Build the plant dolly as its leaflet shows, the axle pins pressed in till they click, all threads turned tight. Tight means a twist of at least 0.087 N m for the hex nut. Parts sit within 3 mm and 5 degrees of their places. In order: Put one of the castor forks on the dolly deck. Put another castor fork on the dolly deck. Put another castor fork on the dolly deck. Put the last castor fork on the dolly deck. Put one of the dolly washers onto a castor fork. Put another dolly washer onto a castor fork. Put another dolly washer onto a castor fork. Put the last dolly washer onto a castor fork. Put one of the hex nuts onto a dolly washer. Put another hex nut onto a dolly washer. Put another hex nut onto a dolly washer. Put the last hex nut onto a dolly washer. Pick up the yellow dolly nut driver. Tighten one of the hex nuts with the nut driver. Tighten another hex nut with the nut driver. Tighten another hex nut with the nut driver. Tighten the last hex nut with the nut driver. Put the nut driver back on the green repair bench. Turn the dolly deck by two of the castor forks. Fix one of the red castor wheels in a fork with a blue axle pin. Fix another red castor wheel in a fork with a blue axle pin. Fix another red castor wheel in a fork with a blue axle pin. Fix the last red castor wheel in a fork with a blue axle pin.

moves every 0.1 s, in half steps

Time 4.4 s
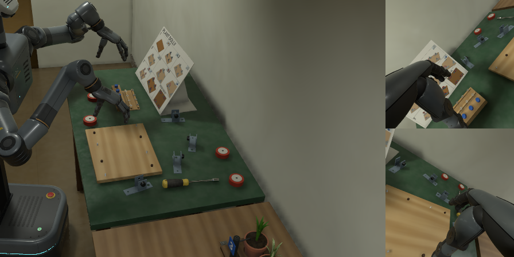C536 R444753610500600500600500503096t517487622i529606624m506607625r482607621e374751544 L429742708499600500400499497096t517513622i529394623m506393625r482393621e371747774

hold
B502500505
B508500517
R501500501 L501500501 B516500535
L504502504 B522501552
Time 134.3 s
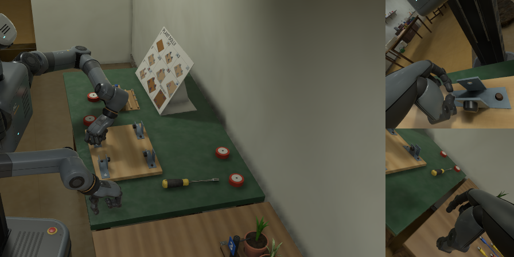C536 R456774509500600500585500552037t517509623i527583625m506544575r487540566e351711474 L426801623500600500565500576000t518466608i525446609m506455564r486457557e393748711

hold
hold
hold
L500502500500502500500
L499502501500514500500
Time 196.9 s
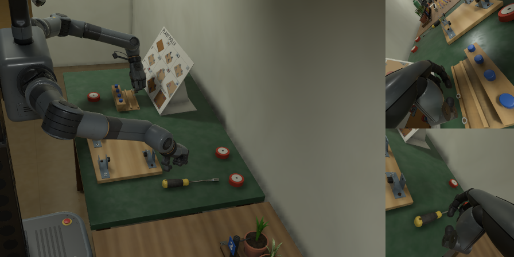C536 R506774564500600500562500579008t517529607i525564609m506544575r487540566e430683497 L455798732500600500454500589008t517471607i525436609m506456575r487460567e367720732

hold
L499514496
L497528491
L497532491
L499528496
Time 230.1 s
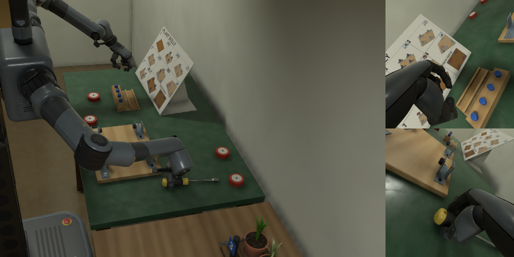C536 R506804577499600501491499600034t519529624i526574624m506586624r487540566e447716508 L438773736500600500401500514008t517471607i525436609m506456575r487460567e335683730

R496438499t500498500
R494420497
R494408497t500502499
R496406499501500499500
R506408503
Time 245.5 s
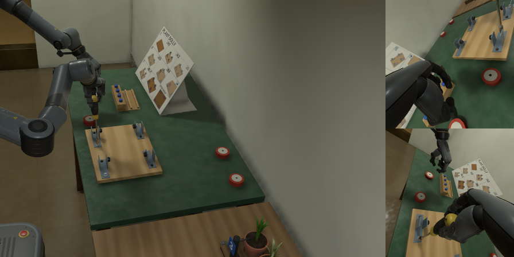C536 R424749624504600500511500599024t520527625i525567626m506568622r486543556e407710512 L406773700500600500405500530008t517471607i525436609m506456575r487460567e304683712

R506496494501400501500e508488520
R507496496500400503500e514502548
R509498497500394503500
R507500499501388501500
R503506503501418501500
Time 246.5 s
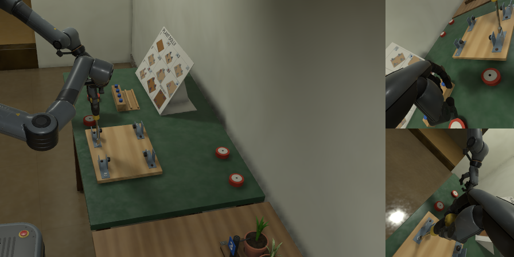C536 R425749623504600502469499595024t520527625i525567626m506568622r486543556e409709518 L405773700500600500405500530008t517471607i525436609m506456575r487460567e304683712

R493512504501600501500e483516452
R491512508501600501500e482566484
R493512507500604500500e484582510
R499512507500612500500e493566538
R500512508500620500500e504538561
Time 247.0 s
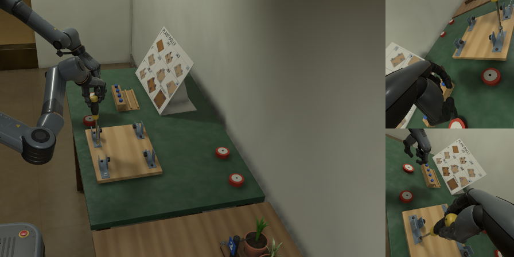C536 R424749625504600499561499579024t520527625i525567626m506568622r486543556e405721516 L406773700500600500405500530008t517471607i525436609m506456575r487460567e304683712

R500510511500622500500e512514584
R503504511500614500500e512502595
R501498507500572500500
R501492501500520497500
R500492494500456500500e496504462
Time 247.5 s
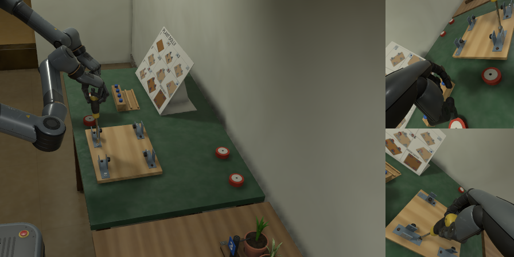C536 R424748627503600496595499532024t520527625i525567626m506568622r486543556e407723532 L406773701500600500405500530008t517471607i525436609m506456575r487460567e304683712

R497494489500406500500
R497498486500384500500
R499498487500380500500
R503498492501382501500
R506496494501388501500
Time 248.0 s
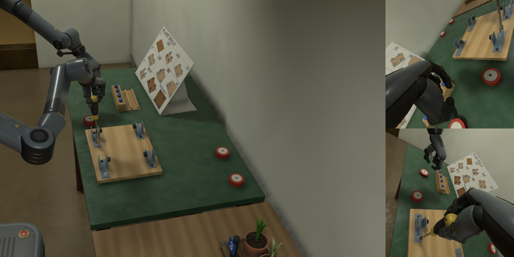C536 R424749624504600499520500598024t520527625i525567626m506568622r486543556e405719514 L406773701500600500405500530008t517471607i525436609m506456575r487460567e304683712

R506494494503392500500
R506496494501390501500
R507498496501386501500t504541483m500481490
R507498501501384501500
R506504503500412503500
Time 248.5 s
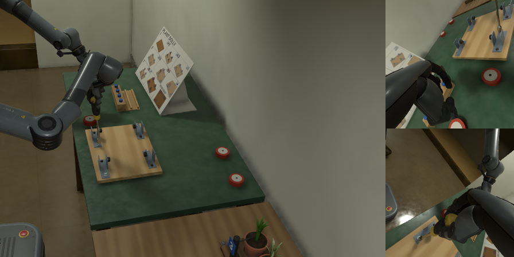C536 R427749623502600504427499568024t520527626i525567626m506568622r486543556e409715526 L406773701500600500405500530008t517471607i525436609m506456575r487460567e304683712

R500512503500458503500
R496512499500520500500
R493512496500578500500
R492512497500608500500
R493512501501610501500
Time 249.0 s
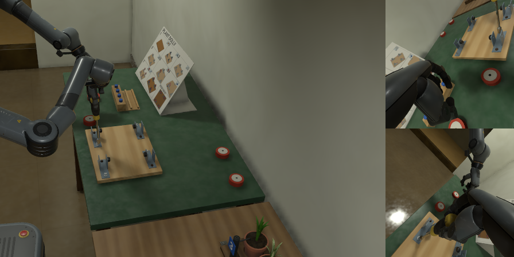C536 R425749623504600502466499594024t520527626i525567626m506568622r486543556e407717520 L405773700500600500405500530008t517471607i525436609m506456575r487460567e304683712

R491512506501606501500e478532452
R491512508501608501500e480546480
R494512508501612501500e489542506
R497512508501616501500e497536534
R499512510501620501500e504530564
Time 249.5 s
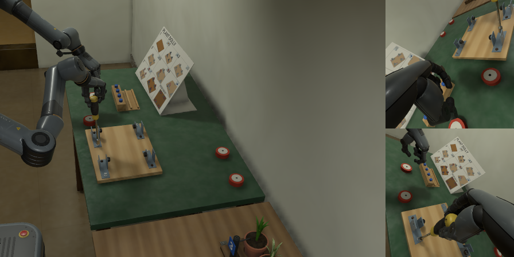C536 R424749625504600498563499578024t520527626i525567626m506568622r486543556e404725517 L405773700500600500405500530008t517471607i525436609m506456575r487460567e304683712

R500508511500620500500e511510585
R503504511500610500500e511500593
R503498509500568497500
R499492501500514497500
R499492493500450500500
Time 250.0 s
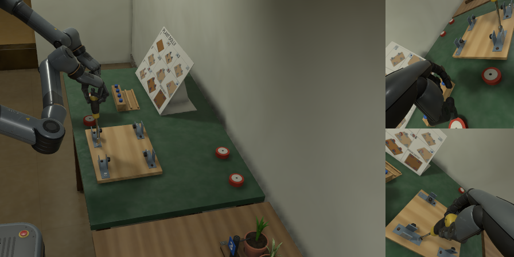C536 R424749627503600496594499534024t520527626i525567626m506568622r486543556e406726533 L406773701500600500405500530008t517471607i525436609m506456575r487460567e304683712

R497496489500404500500e491502416
R497496486500384500500
R500498489500380500500
R503496492501384501500
R506496494501388501500
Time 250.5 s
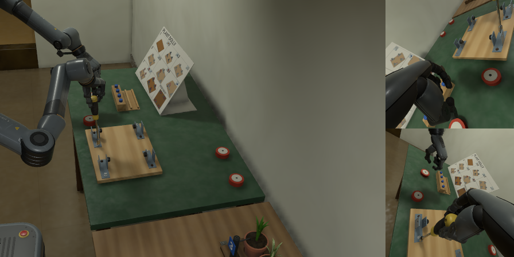C536 R424749623504600499518500598024t520527626i525567626m506568622r486543556e404722514 L406773701500600500405500530008t517471607i525436609m506456575r487460567e304683712

R506496494501390501500
R507496496503390503500
R507496499503388503500
R506498500501384501500
R504498501501416501500
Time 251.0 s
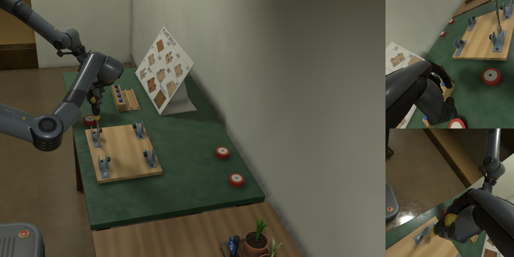C536 R426749622502600503431499573024t520527626i525567626m506568622r486543556e409717527 L406773700500600500405500530008t517471607i525436609m506456575r487460567e304683712

R500498503500462503500
hold
hold
hold
hold
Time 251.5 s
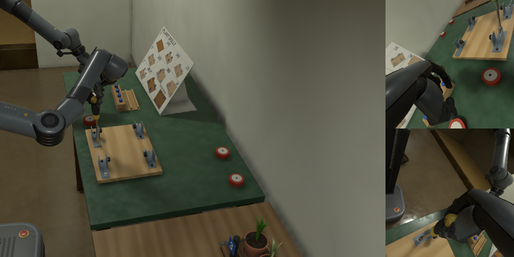C536 R426749623501600504420498560024t520527626i525567626m506568622r486543556e409716532 L406773700500600500405500530008t517471607i525436609m506456575r487460567e304683712

R501500496
R501502490
R500508492
R499512496501508499500
R493510501499550499500
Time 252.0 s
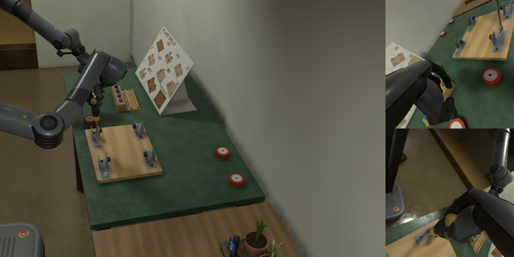C536 R426750622502600504425499566024t520527626i525567626m506568622r486543556e409717530 L406773701500600500405500530008t517471607i525436609m506456575r487460567e304683712

R490512504497594500500
R490512504500612500500
R489512506503612500500
R489512508501610501500
R491512511501608501500e489528491
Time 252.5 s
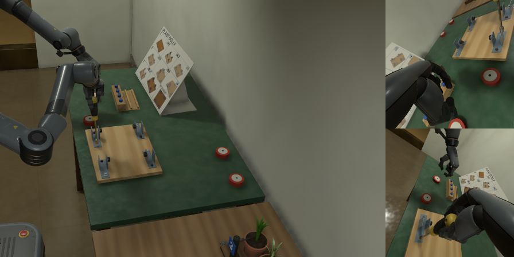C536 R424750623504600500515499599024t520527626i525567626m506568622r486543556e405720513 L406773700500600500405500530008t517471607i525436609m506456575r487460567e304683712

R496512516500612500500
R497512517500616500500
R501510516501620499500
R506506514501622499500
R506500511500592500500
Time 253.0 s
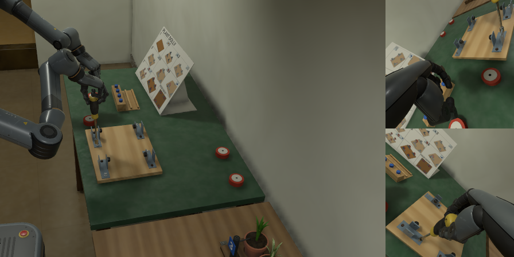C536 R424749627502600497594499535024t520527626i525567626m506568622r486543556e406727529 L406773701500600500405500530008t517471607i525436609m506456575r487460567e304683712

R501494507499542499500
R500492497500480497500
R494492489501422499500
R494496483500390500500e495482401
R497498483500380500500
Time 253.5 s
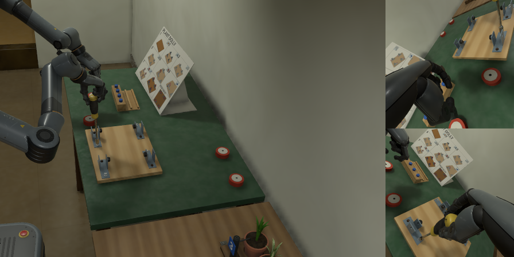C536 R423749625504600498566500575024t520527626i525567626m506568622r486543556e405726523 L406773700500600500405500530008t517471607i525436609m506456575r487460567e304683712

R500498486500382500500
R503498489501386501500
R507496490501388501500
R509496492503390500500
R510496493501388501500
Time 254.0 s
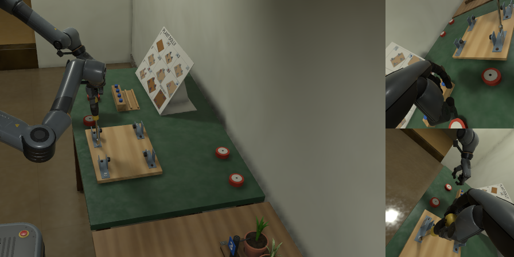C536 R425749622504600502468500595024t520527626i525567626m506568622r486543556e406719515 L406773700500600500405500530008t517471607i525436609m506456575r487460567e304683712

R511498494501384501500t505542482i498477492
R510500499501394501500
R504510501501438501500
R497514503501494501500
R493512499499556501500
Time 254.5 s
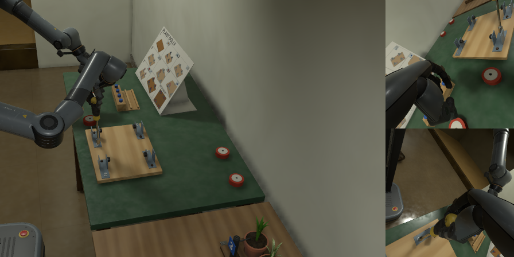C536 R426750622502600504423498564024t520527626i525567626m506568622r486543556e409717529 L406773701500600500405500530008t517471607i525436609m506456575r487460567e304683712

R490512499499598501500
R490512501500612500500
R490512507500608500500
R490512513501606501500
R491512514501608501500e489528494
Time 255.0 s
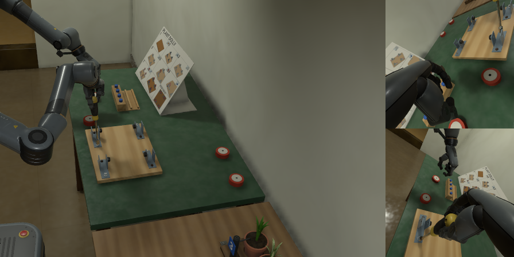C536 R424750623504600500517499599024t520527626i525567626m506568621r486543556e405719513 L406773701500600500405500530008t517471607i525436609m506456575r487460567e304683712

R493512513501614501500
R497512514500618500500
R503510514500620500500
R507506516500620500500
R504500513501588499500
